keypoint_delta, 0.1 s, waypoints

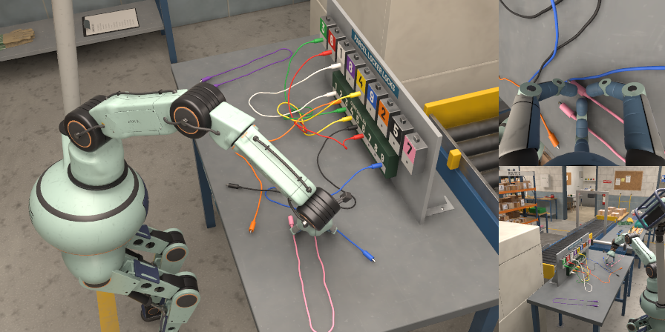R 95 1228 1047, 0 82 57, -2 57 -82, 16, tips 0 -16 132, 14 8 133, -14 8 132. Base. Camera 2088, -4 70 72, 100 6 0

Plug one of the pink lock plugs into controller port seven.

R500503501500497504500502496t500500500i500500500m500500500 B501500500
